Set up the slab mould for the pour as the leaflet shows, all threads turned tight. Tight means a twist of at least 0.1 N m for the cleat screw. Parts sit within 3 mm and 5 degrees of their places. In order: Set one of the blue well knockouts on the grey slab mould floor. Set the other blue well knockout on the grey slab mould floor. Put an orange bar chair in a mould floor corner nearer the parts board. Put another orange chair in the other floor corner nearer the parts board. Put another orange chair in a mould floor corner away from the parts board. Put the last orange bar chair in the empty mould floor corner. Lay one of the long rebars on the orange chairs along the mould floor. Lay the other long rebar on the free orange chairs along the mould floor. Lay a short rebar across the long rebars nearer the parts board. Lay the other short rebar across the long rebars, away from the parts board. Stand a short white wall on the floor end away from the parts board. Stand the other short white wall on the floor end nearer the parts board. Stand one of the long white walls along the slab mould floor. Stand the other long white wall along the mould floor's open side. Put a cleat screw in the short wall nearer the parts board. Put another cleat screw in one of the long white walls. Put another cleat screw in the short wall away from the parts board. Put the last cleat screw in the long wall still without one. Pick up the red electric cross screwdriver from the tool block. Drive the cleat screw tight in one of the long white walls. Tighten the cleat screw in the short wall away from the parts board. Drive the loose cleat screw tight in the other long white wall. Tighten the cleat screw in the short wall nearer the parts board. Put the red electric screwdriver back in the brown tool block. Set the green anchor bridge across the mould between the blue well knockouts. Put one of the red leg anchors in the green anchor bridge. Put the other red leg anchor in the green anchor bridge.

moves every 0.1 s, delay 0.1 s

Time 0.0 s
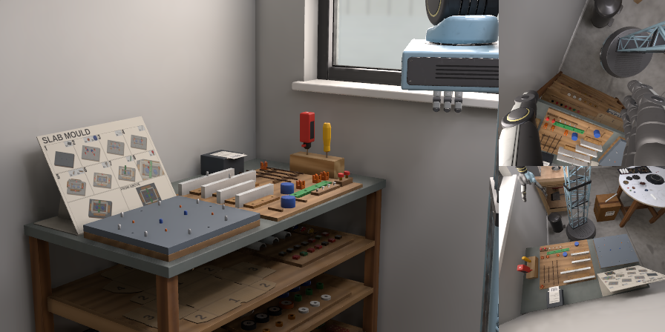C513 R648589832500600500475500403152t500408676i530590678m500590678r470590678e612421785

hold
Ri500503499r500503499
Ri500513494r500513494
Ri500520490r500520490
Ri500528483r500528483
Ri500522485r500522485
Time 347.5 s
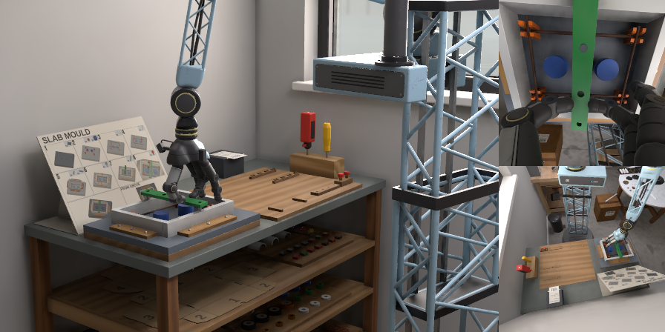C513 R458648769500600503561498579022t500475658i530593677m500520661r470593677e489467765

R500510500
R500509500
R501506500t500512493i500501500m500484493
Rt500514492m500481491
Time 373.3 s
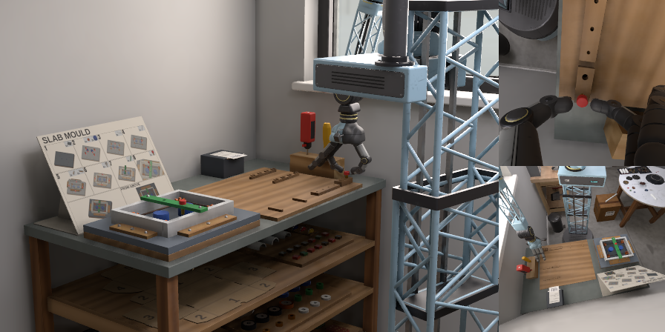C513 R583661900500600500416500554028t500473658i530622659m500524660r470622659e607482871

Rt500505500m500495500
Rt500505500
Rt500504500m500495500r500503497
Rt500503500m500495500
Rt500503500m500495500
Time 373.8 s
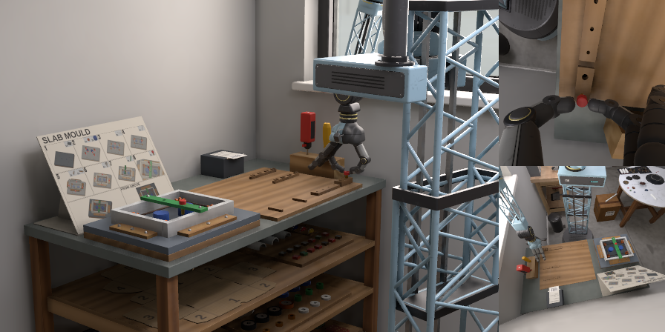C513 R582661900500600500416500554018t500478658i530621660m500519660r470621660e606482871

Rt500504500m500495500
Rt500504499m500501500
Rt500500499i500503497m500498499r500503497
Rt500501498i500499501m500496497r500499500
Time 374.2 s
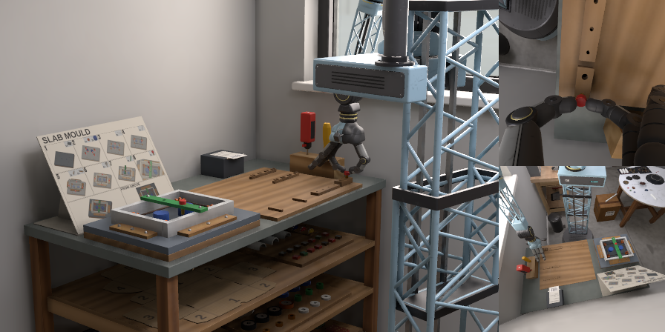C513 R582661900500600500416500554013t500480658i530621660m500517661r470621660e606482871

R500499500t500500499i500497503r500497502
R500491500t500501499i500496503m500495498r500497503
R500482500t500502499i500496503m500496499r500499501
R500478500i500496503
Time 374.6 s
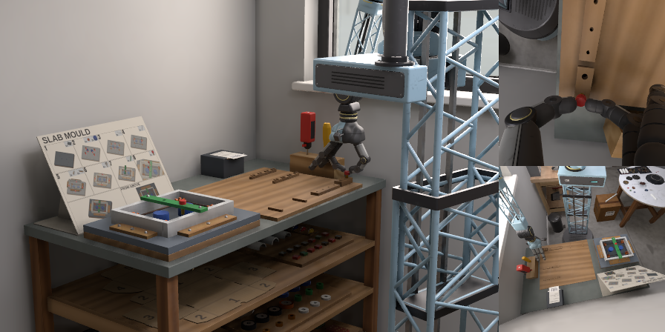C513 R582658900500600500416500554012t500479658i530617664m500515659r470615666e607479870

R501481499i500495504r500499500
R501488500t500503499r500499501
Ri500498501
Ri500501499r500496502
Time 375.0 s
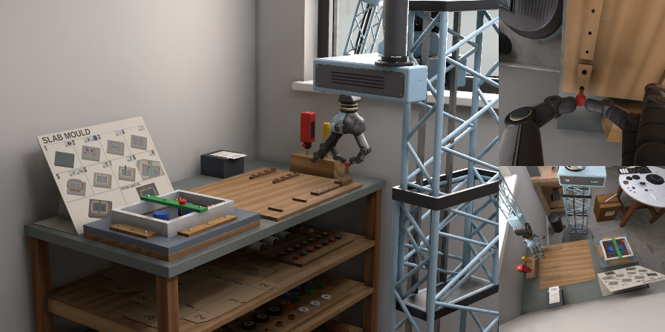C513 R583652900500600500416500554012t500479658i530613667m500515660r470614666e609475868

Rr500498501
R499498500r500498501
R496489497r500496503
R491480492
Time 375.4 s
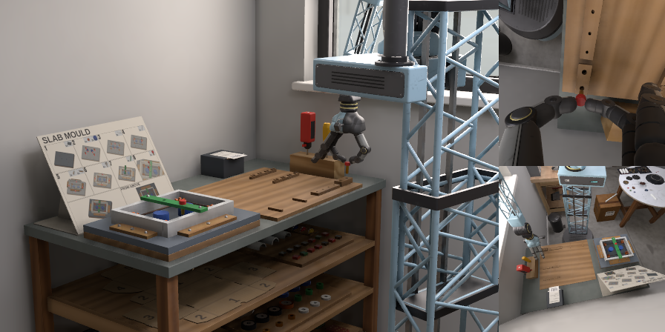C513 R583652900500600500416500554012t500480658i530610669m500515660r470611667e609475868

R477481481
R464489471r500499500
R456495464499499500500
R455496462499499499500
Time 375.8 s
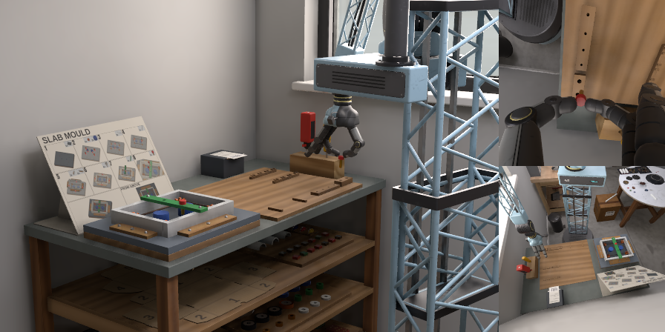C513 R574645893500600501416500554012t500480658i530610669m500515660r470607671e600467865

R456497461499499499500r500498501
R455497461
R454498462499499500500
R455498462499498500500
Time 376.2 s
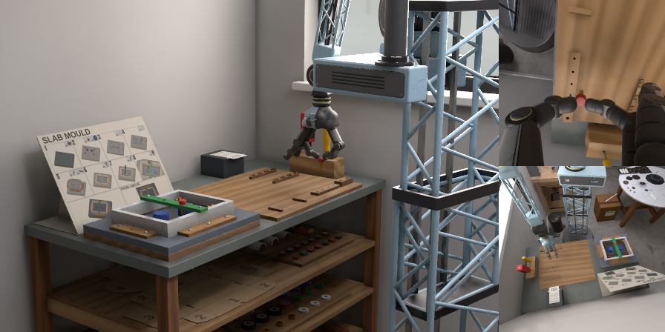C513 R556644878501600500416501554012t500480658i530610669m500515660r470606671e576462859

R455497462
R455496462500499499500
R455497462
R455497462500499500500
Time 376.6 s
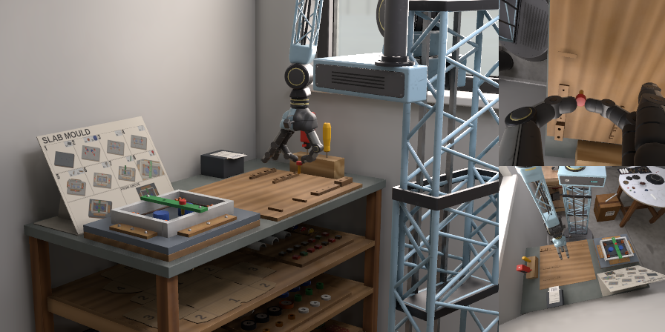C513 R538643863501600500415501552012t500480658i530610669m500515660r470605671e554460850

R456497462
R456497462499499500500e463498473
R455497462e466499473
R455497462500499500500e468499472
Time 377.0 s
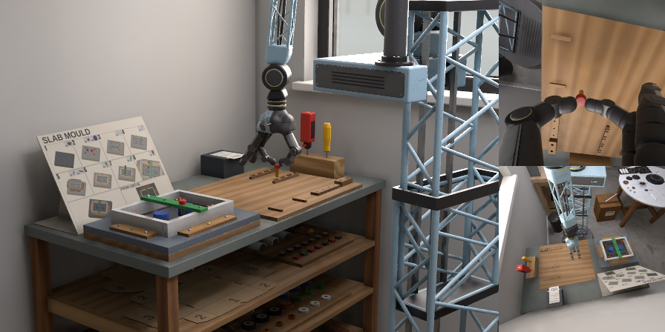C513 R517641846502600499414502551012t500480658i530610669m500515660r470605671e532458835

R455497462500499500500e469499470
R456497462e471500471
R455497462500499500500e473501471
R455497462e475501472
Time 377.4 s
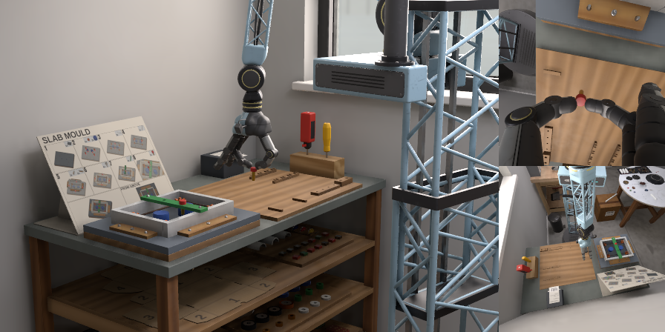C513 R501640832502600500414502550012t500480658i530610669m500515660r470605671e523458826

R456497462499499500500e477502472
R456496463499499500500e479503473
R456497462e480504474
R455496463500499500500e480505475
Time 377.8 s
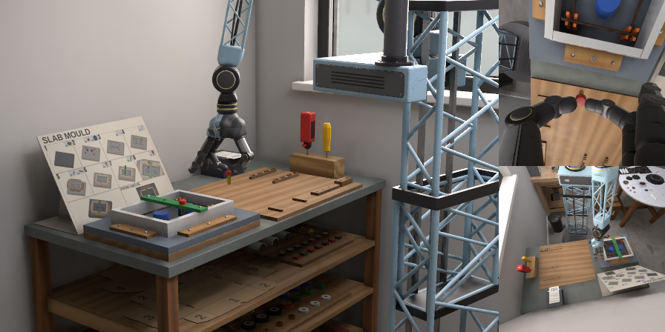C513 R480639815502600499413502549012t500480658i530610669m500515660r470605671e511459811

R456497463500499500500e481506475
R455497463e482507475
R456497463500499500500e483508476
R456496462e483509477
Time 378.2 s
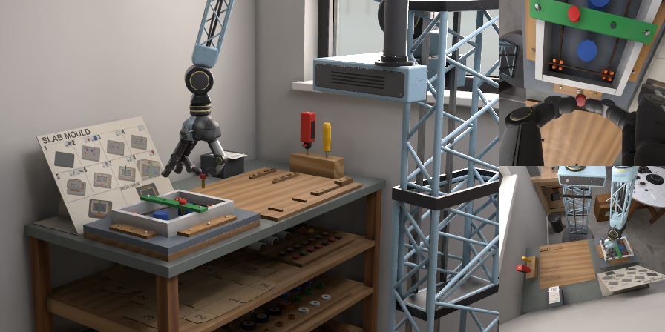C513 R464638802503600499412503548012t500480658i530610669m500515660r470605671e505461804

R457496462500499500500
R458498465500499501500
R467503472500499501500
R478509481
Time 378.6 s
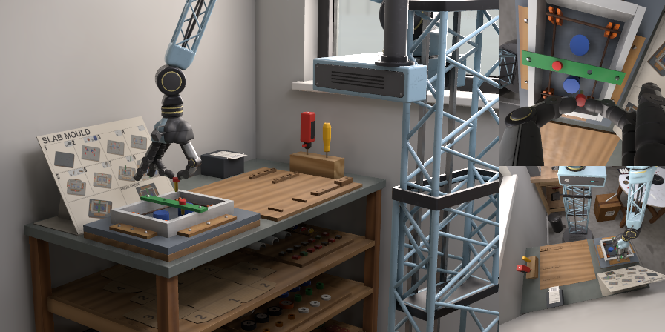C513 R446637787503600499412503547012t500480658i530610669m500515660r470605671e498466794

R489508491
hold
hold
hold
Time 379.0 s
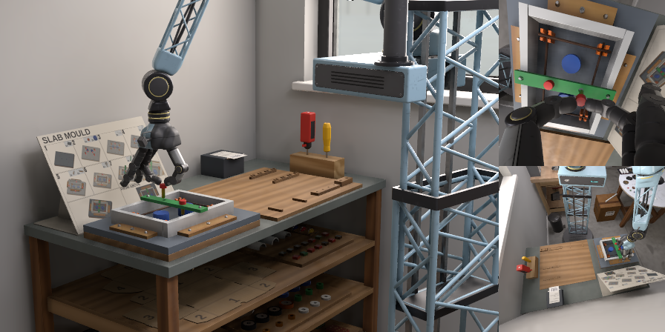C513 R439640781503600499412503547012t500480658i530610669m500515660r470605671e494470790

hold
R501504500
R502508500
R501513500
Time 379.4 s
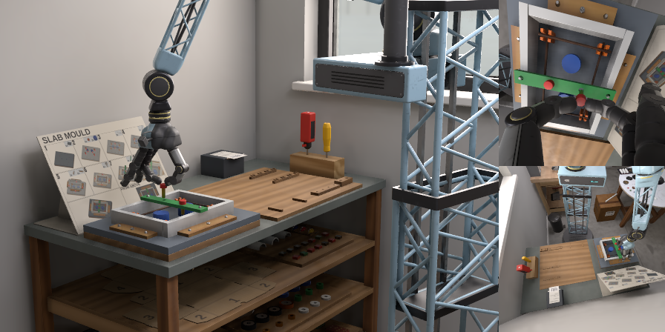C513 R440640782503600499412503547012t500480658i530610669m500515660r470605671e494470790

R500514500
R500516500
R501516500
R501510500
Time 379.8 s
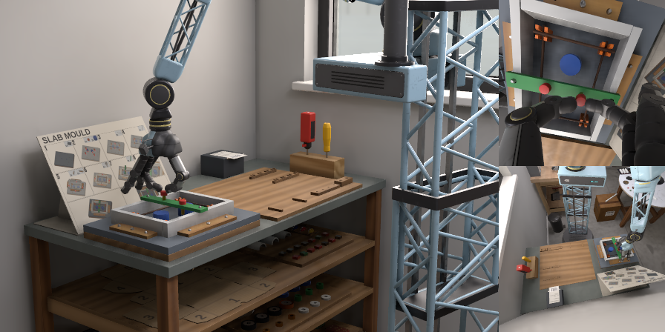C513 R440646782503600499412503547012t500480658i530610669m500515660r470605671e492474790

hold
R500500500
hold
Rt500502499i500503498m500497499
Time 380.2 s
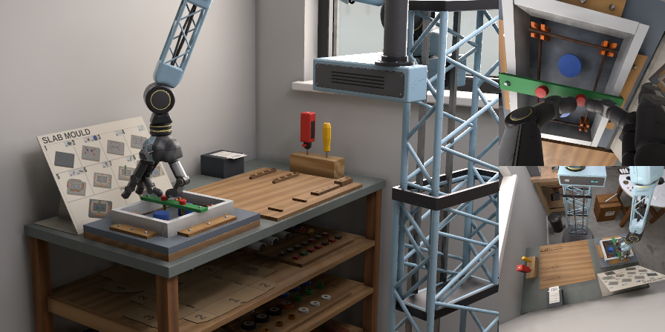C513 R440648782503600499412503547012t500480658i530610669m500515660r470605671e491477790

Rt500501500i500501499m500499500
Rt500499500i500501500m500501500
hold
Rt500498500i500499501m500502500
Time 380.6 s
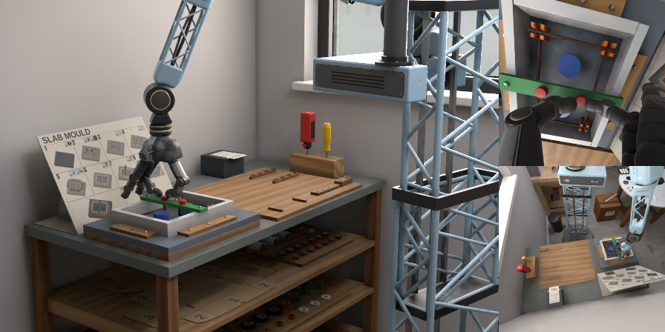C513 R440648782503600499412502547012t500480658i530611668m500515660r470605671e491477790

Rt500496500i500505496m500505500r500509494
Rt500493500i500507494m500508500r500514491
Rt500495500i500512491m500508500r500514490
Ri500510492m500505500r500510492
Ri500507494r500505495
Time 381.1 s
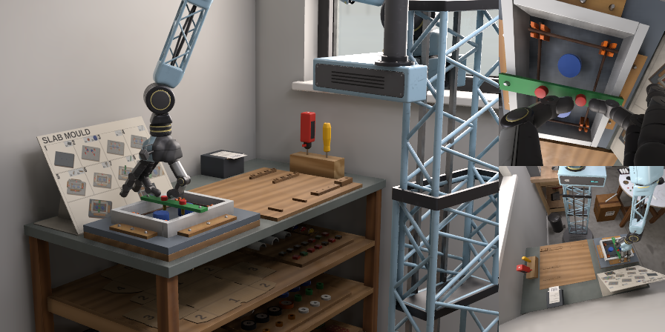C513 R440648782503600499412502547025t500474658i530617663m500522660r470619662e491477790

hold
Ri500501499r500506494
Ri500504496
hold
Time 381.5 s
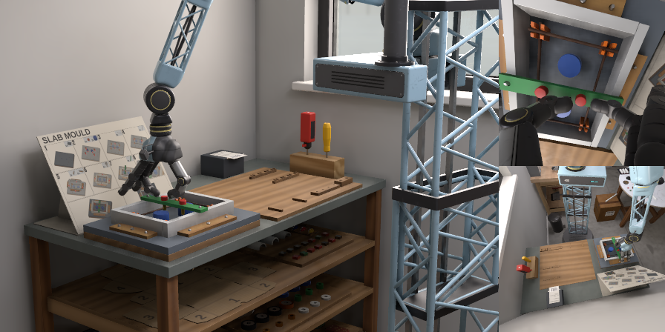C513 R440648782503600499412502547028t500473658i530622660m500524660r470618662e491477790

hold
R500486500i500503497
R499473499t500499500m500502500
R496460493t500495500m500505500
R494457485t500492500i500503497m500509500e512471493
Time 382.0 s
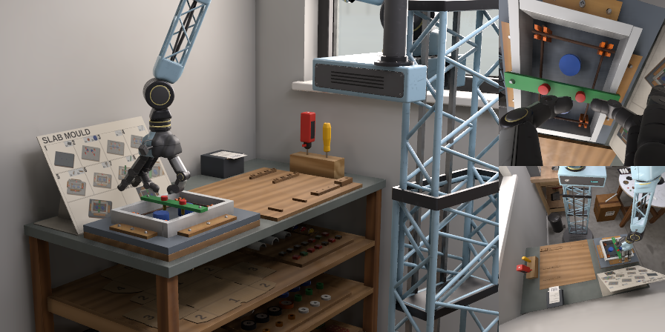C513 R440643781502600499412502547029t500473658i530621660m500525660r470618662e493472790

R488458477t500489503m500511503e511472488
R486463473t500488508m500511508e507479485
R487470475t500490511i500503497m500509511e505484486
R491478482m500507509e504489490
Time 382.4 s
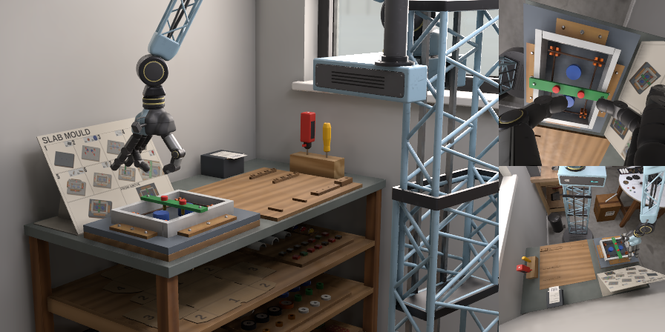C513 R436627773502600499412502547050t500463661i530620661m500536664r470618662e497461785

R495488491t500497505e502494496
Rt500497503i500503497e500499499
Rt500499501
Rt500501499i500503497
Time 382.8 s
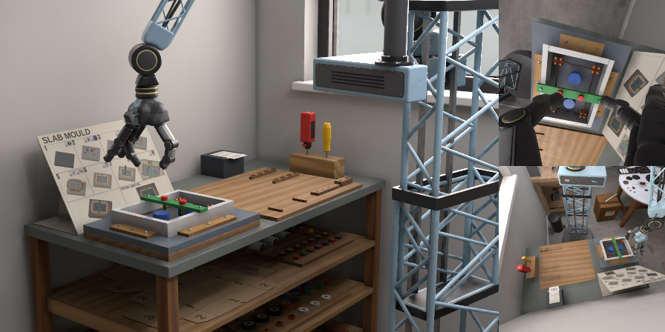C513 R433621768502600500412502547066t500455671i530618663m500543672r470618662e498458782

Ri500503497
Rt500500499
hold
hold
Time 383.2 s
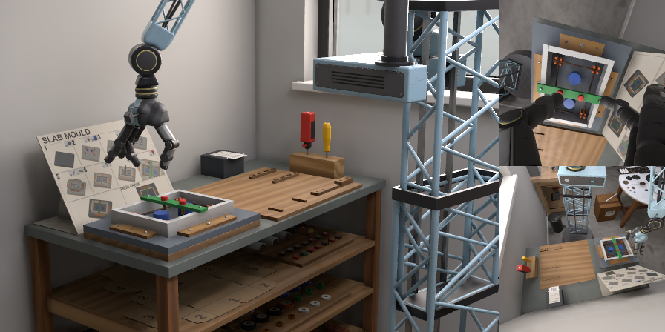C513 R433621768503600499412503547065t500455670i530615665m500543673r470618662e498458782

Ri500506495
hold
hold
Ri500505496
Ri500505496
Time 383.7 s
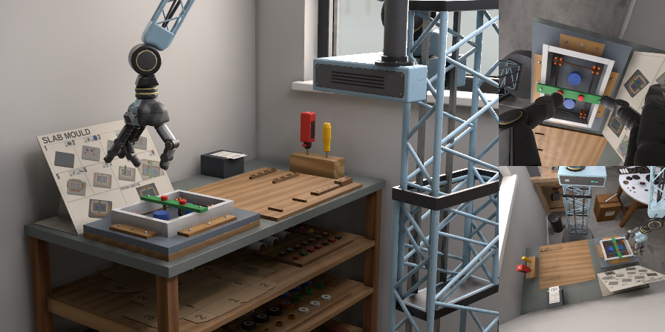C513 R433621768503600499412503547065t500455670i530618663m500543673r470618662e498458782

Ri500505496
Ri500504496
hold
hold
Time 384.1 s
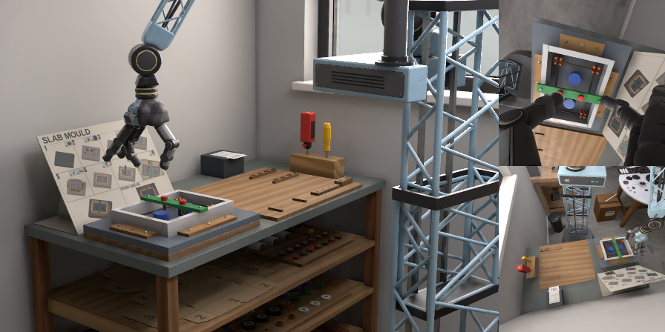C513 R433621768503600499412503547065t500455670i530622659m500543673r470618662e498458782

done
